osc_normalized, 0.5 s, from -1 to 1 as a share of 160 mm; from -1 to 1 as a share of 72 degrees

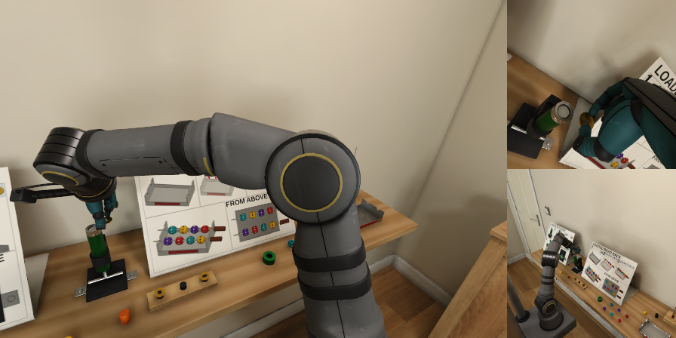R 470 241 175, 0 1 -100, 96 -28 0, 9, tips 15 23 91, 15 53 92, 5 37 55. Base. Camera -19 202 516, 77 -46 -44, -48 -87 7

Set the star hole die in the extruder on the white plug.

[0.042, 0.146, -0.052, -0.002, 0.001, -0.090, 1.00, 0.000, 0.000, 0.000, 0.000, 0.000, 0.000, 0.000, 0.000, 0.000, 0.000, 0.000, 0.000]
